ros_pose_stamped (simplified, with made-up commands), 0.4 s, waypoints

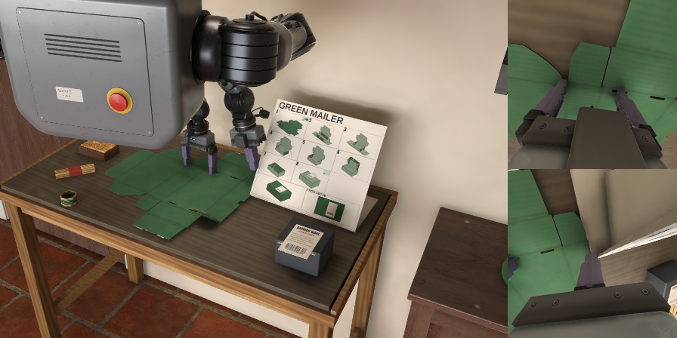R 499 -156 104, -7 -25 -96, -28 -92 26, 0. L 569 43 31, 0 -1 -100, -31 -95 1, 92. Base. Camera -844 -468 927, 83 19 -52, 24 -97 2
right_pose: {position: {x: 0.4986, y: -0.1559, z: 0.1037}, orientation: {x: 0.981, y: -0.145, z: -0.018, w: 0.131}}
right_gripper: {position: 0.0000}
left_pose: {position: {x: 0.5692, y: 0.0434, z: 0.0307}, orientation: {x: 0.987, y: -0.158, z: 0.001, w: 0.006}}
left_gripper: {position: 0.0921}
base: {forward: 0.0000, left: 0.0000, turn_left: 0.000}

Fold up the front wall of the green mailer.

right_pose: {position: {x: 0.4906, y: -0.1723, z: 0.0993}, orientation: {x: 0.976, y: -0.149, z: -0.024, w: 0.154}}
left_pose: {position: {x: 0.5626, y: 0.0558, z: 0.0156}, orientation: {x: 0.988, y: -0.154, z: -0.003, w: 0.001}}
left_gripper: {position: 0.0940}
base: {forward: 0.0000, left: -0.0001, turn_left: 0.000}
